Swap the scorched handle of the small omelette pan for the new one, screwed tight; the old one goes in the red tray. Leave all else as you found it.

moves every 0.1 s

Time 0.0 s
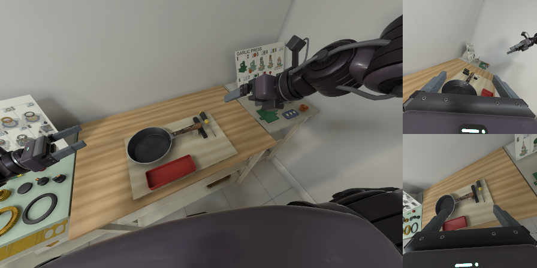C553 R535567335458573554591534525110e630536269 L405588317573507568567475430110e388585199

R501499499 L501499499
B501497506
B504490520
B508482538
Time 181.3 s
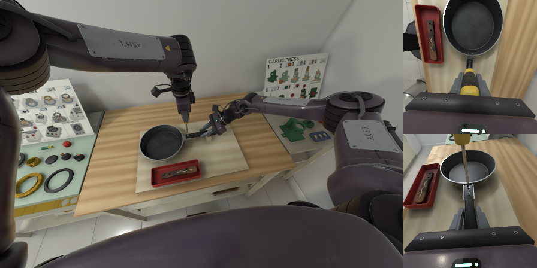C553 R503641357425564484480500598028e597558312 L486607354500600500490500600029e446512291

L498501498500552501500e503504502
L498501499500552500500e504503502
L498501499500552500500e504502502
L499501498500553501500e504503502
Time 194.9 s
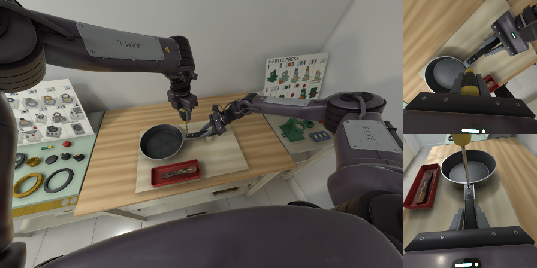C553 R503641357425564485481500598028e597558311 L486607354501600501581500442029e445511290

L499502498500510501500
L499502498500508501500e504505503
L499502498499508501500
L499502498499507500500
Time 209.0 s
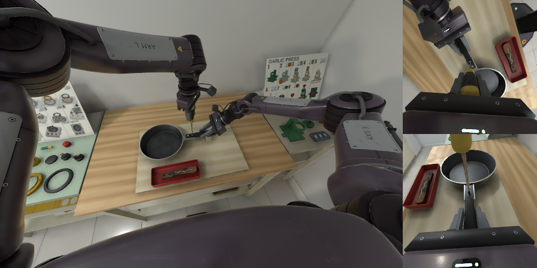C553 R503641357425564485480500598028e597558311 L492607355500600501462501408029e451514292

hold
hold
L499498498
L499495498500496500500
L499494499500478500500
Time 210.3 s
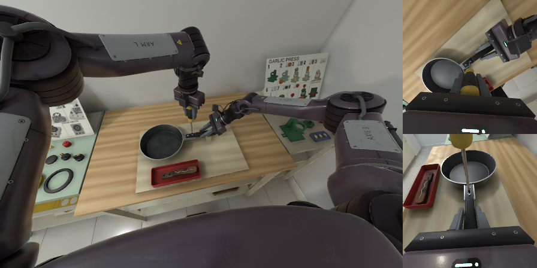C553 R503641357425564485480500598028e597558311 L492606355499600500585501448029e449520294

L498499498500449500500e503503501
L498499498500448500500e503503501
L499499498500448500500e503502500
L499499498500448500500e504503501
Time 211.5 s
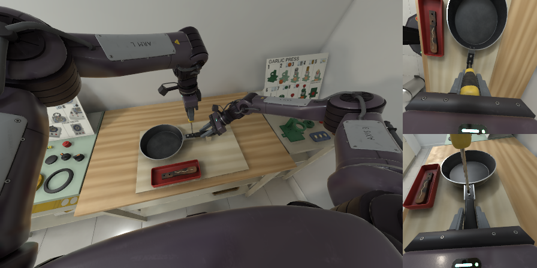C553 R503641357425564485480500598028e597558311 L492606355500600500475500597029e447520294

L499499498500448500500e503503501
L499499499500448499500e503502501
L499499499500448499500e502503501
L499499498500449500500e503505502
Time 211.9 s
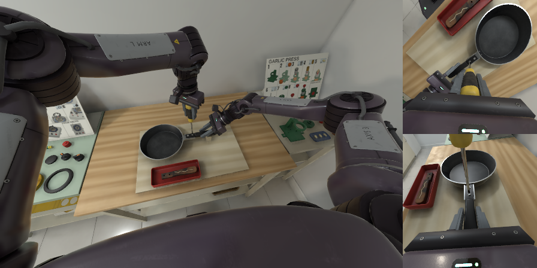C553 R503641357425564485480500598028e597558311 L492605355501600500409500541029e447520294

L500500498500452500500
L499503498500470500500
L498506498500493500500
L499504498500520500500e505496498
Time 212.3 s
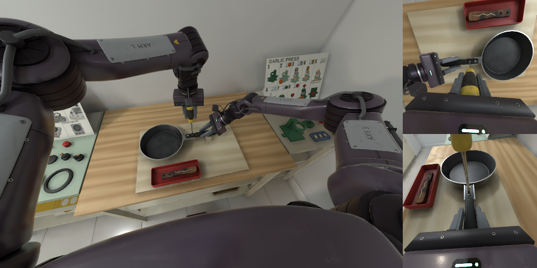C553 R503641357425564485480500598028e597558311 L492607355500600501400500498029e446523296

L499502498500542500500
L499502498500551500500
L499502498500553500500
L499501498500553500500
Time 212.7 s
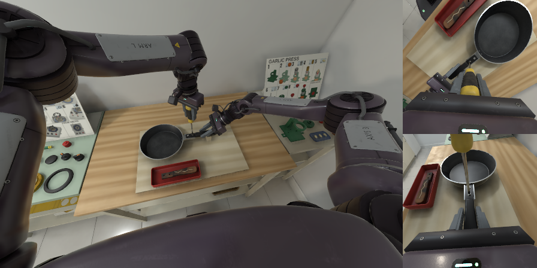C553 R503641357425564485480500598028e597558311 L492607355501600500422501563029e448518294

L499501498500552501500
L499501498500552501500
L499501498500553500500e506497498
L499501498500553500500e504502501
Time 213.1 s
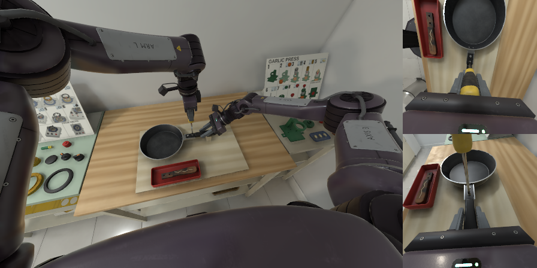C553 R503641357425564485480500598028e597558311 L492607355501600500490500599029e450514292

L499501498500553500500e503505502
L499501498500552500500e504504502
L499501498500552500500e504503502
L499501498500553500500e504504502
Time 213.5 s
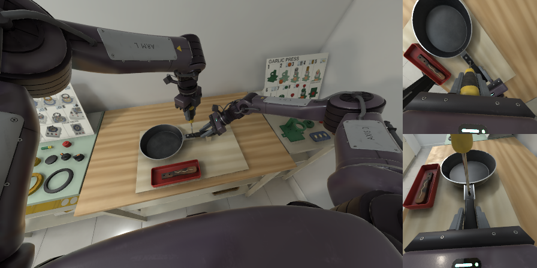C553 R503641357425564485480500598028e597558311 L492607355500600500564500577029e450515292

L499501498500552501500e504505502
L499501498500552501500e505505502
L499501498500552500500e504504502
L498501498500552500500e504502501
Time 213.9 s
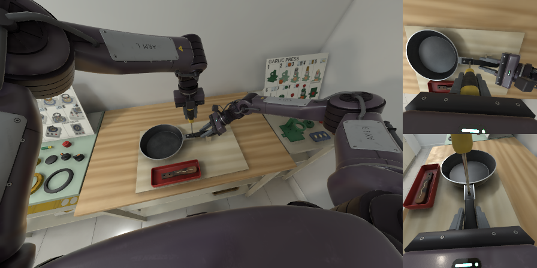C553 R503641357425564485480500598028e597558311 L492607355500600500600500508029e451515292

L498501498500552500500e504502501
L499501498500552500500e505503501
L499501498500552501500e505503501
L499501498500552501500e504504502
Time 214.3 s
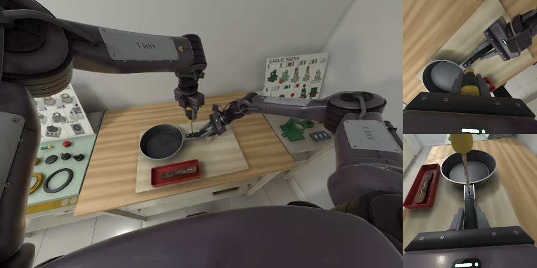C553 R503641357425564485480500598028e597558311 L492607355500600500576500435029e451514292

L498501498500552500500e502503502
L498501498500553500500e502502501
L498501498500552500500e503502501
L499501498500552501500e503503501
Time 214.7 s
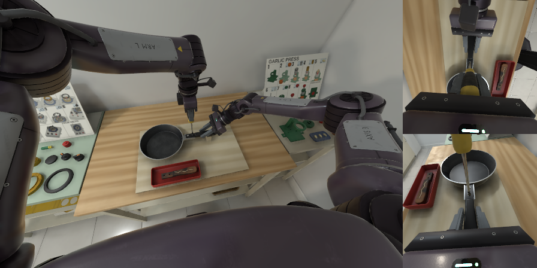C553 R503641357425564485480500598028e597558311 L492607355500600500507500400029e451514292

L499501498500549501500
L499501498500530500500
L498501498500510500500
hold
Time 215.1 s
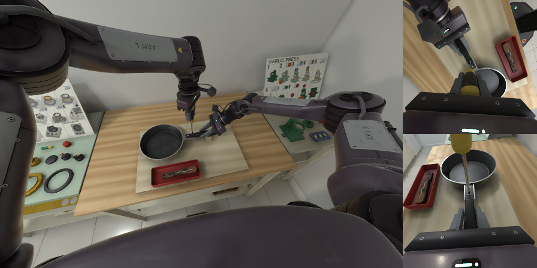C553 R503641357425564485480500598028e597558311 L492607355500600501461501408029e451513291

hold
L499498498
L499495498500496500500
L499494499500478500500
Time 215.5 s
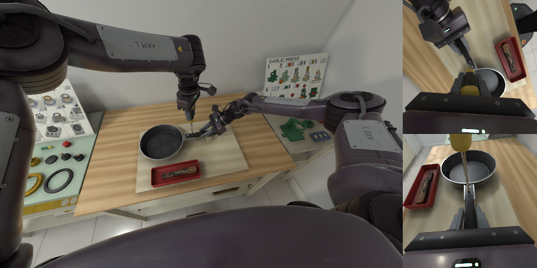C553 R503641357425564485480500598028e597558311 L492606355500600500467500405029e451512291

L499496499500458500500
L499499499500449500500
L499500498500448500500
L499499498500449500500
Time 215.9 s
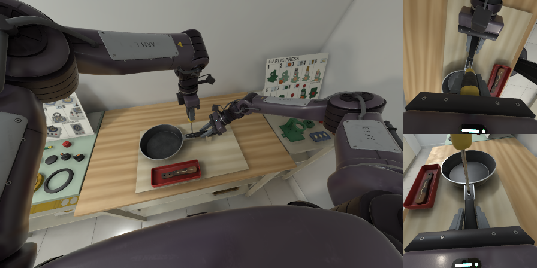C553 R503641357425564485480500598028e597558311 L492606355500600500542500409029e450517293

L498499499501449500500
L498499498500449500500e501509504
L499499498500448500500e504504501
L499499498500448500500e505501500
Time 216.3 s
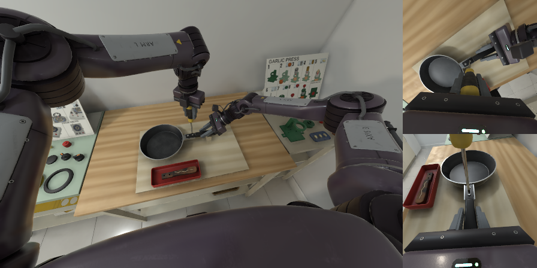C553 R503641357425564485480500598028e597558311 L492606355499600500590500456029e448520295

L499499498500449500500e504501500
L499499498500449500500e503502501
L499500498500448500500e503503501
L498500498500448500500e501502500
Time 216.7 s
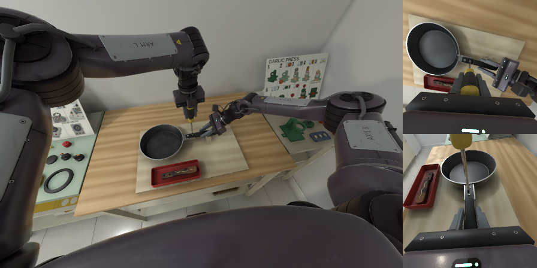C553 R503641357425564485480500598028e597558311 L492606355500600499591500542029e448520295

L498499498500448500500e502503501
L499499498500448500500e503502501
L499499498500448500500e503502501
L499499498500448500500e504502501
